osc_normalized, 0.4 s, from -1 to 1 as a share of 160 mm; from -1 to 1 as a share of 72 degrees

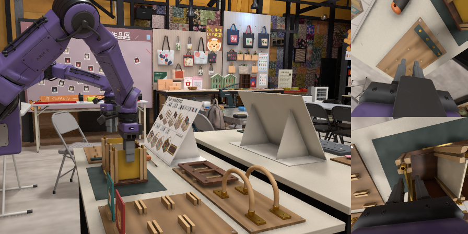R 452 -142 89, -1 0 -100, 11 99 0, 30. L 503 254 118, 0 0 -100, -88 -48 0, 22. Base. Camera 143 -1082 363, 46 88 -14, 89 -46 0

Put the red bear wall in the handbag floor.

[-0.016, -0.051, 0.244, 0.004, 0.005, 0.028, 0.35, 0.000, 0.000, 0.000, 0.000, 0.000, 0.000, 0.54, 0.000, 0.000, 0.000]
